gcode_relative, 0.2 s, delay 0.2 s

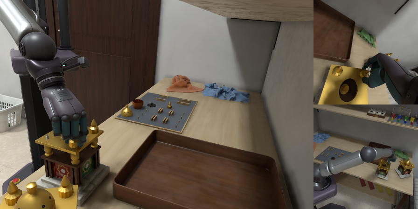R 760 -7 172, 1 0 -100, 97 26 1, 8, tips 8 30 124, 22 61 125, 7 45 69, -10 42 62, -21 41 56. Camera 1263 -113 472, -77 52 -37, 54 84 8

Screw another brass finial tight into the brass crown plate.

G91 G1 X0.0 Y0.0 Z0.0 A0.0 B0.0 C0.0 S0.0
M100 (thumb) -2.2 -14.4 2.4
M100 (index) -2.3 14.4 3.2
